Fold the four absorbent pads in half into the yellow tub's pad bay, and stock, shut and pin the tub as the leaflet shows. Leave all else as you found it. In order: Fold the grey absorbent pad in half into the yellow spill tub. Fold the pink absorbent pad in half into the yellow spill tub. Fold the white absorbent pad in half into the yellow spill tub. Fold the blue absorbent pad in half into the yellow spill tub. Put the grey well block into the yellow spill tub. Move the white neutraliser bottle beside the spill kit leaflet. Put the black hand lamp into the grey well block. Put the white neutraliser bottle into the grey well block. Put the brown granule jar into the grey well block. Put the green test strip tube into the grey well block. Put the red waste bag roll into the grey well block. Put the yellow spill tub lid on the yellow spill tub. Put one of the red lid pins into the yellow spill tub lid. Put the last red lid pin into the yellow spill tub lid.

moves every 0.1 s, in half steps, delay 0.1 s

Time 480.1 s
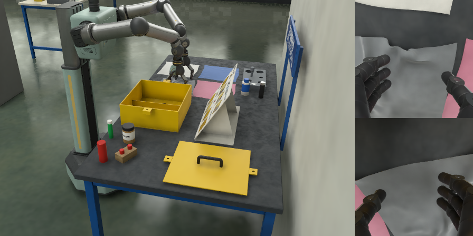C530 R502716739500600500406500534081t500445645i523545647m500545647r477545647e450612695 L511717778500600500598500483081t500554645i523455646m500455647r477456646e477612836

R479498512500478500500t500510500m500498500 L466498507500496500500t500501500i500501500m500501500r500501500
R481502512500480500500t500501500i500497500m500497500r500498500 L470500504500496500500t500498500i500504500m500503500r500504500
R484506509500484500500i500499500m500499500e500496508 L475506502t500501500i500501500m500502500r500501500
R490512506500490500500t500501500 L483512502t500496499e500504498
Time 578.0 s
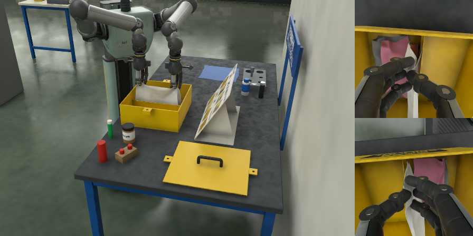C530 R453684678499600500524500597001t500487643i523496645m500506646r477498645e383587672 L498686666499600500476500403000t500497642i523492646m500480646r477492645e516593738

R498516491498510500500 L493518478500508500500
R499520496 L496520489
R500524502 L500524500498502500500
R501522513500498500500 L505522515498498500500
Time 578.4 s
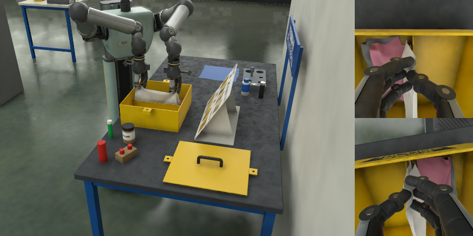C530 R452688675500600500530500595001t500487643i523496645m500506646r477498645e383590671 L497690661499600500470500405000t500497642i523492646m500481646r477492645e511596734

R503520521500496500500 L506520526
R506518528 L507516532500498500500
R505514530500496500500 L507512534500496500500
R506512528 L507512534500496500500
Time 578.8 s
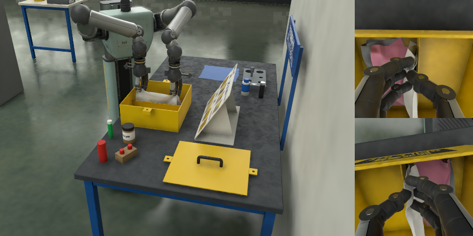C530 R453693679499600500529500596001t500487643i523496645m500506646r477498645e385592669 L498695665500600499471499404000t500497642i523492646m500481646r477492645e516598736

R505514530500496498500 L508512535500496500500
R505516530 L508514535
R505516530500496500500 L507514534500498500500
R506516528 L505516534500496500500
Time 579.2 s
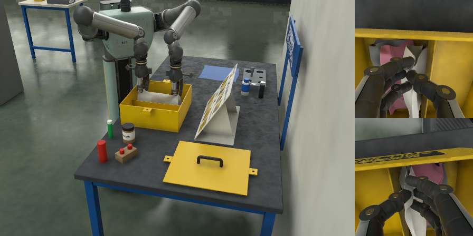C530 R454697685500600500526500597001t500487643i523496645m500506646r477498645e388594669 L500698672500600499474499403000t500497642i523492646m500481646r477492645e523598740

R504518528500498500500 L505516532
R504520526500498500500 L505518530
R505520524e522508501 L506518528500498500500
R505520524500498500500 L506520528
